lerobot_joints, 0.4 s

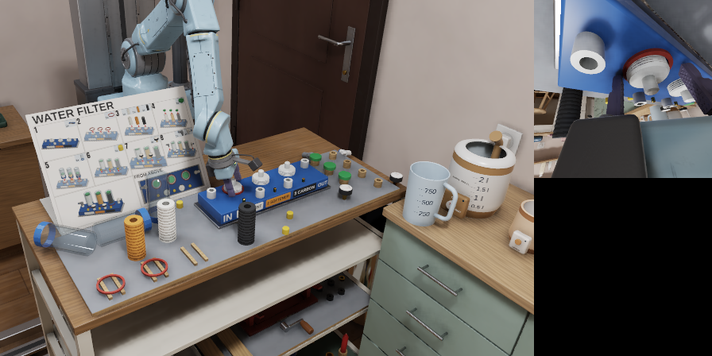R joints -1 48 -8 106 40 31 79, 588 -2 867, 14 22 -96, -72 70 6, 69. Torso joints 568. Base. Camera 1547 -616 1584, -69 52 -51, 58 81 5
{"j1.pos": -0.8, "j2.pos": 47.8, "j3.pos": -8.4, "j4.pos": 106.2, "j5.pos": 40.2, "j6.pos": 31.3, "j7.pos": 78.8, "grip.pos": 96, "t1.pos": 567.7, "forward.pos": 0.0, "left.pos": 0.0, "turn_left.pos": 0.0}

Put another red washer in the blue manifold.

{"j1.pos": 0.4, "j2.pos": 42.7, "j3.pos": -10.3, "j4.pos": 103.5, "j5.pos": 28.5, "j6.pos": 38.5, "j7.pos": 71.2, "grip.pos": 100, "t1.pos": 567.7, "forward.pos": 0.0, "left.pos": 0.0, "turn_left.pos": 0.0}
